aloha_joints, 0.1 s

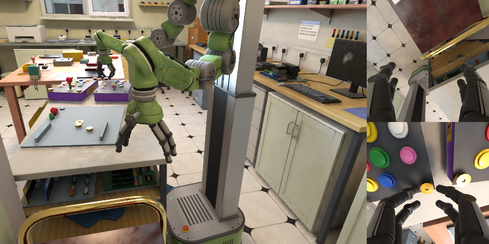R joints 50 42 10 53 128 127 111, 436 -663 73, -7 -12 -99, 89 -46 0, 34, tips 19 -25 147, 18 24 146, -18 24 147, -18 -24 147. L joints 38 -12 82 45 115 154 -142, 417 461 139, 0 0 -100, 79 -62 0, 126, tips 18 74 147, 18 -74 147, -18 -74 147, -18 74 147. Torso joints 747. Base. Camera 536 1050 494, -33 -85 -41, -94 34 3
[0.670, -0.211, 1.425, 0.794, 2.006, 2.686, -2.470, 1.00, 0.018, 0.074, 0.147, 0.018, -0.074, 0.147, -0.018, -0.074, 0.147, -0.018, 0.074, 0.147, 0.864, 0.734, 0.167, 0.921, 2.226, 2.211, 1.946, 0.27, 0.019, -0.025, 0.147, 0.018, 0.024, 0.146, -0.018, 0.024, 0.147, -0.018, -0.024, 0.147, 0.747, 0.000, 0.000, 0.000]

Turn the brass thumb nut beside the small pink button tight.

[0.670, -0.211, 1.426, 0.794, 2.006, 2.687, -2.470, 1.00, 0.018, 0.074, 0.147, 0.018, -0.074, 0.147, -0.018, -0.074, 0.147, -0.018, 0.074, 0.147, 0.873, 0.688, 0.213, 0.937, 2.305, 2.149, 1.488, 0.27, 0.019, -0.026, 0.147, 0.018, 0.024, 0.146, -0.018, 0.024, 0.146, -0.018, -0.024, 0.146, 0.747, 0.000, 0.000, 0.000]
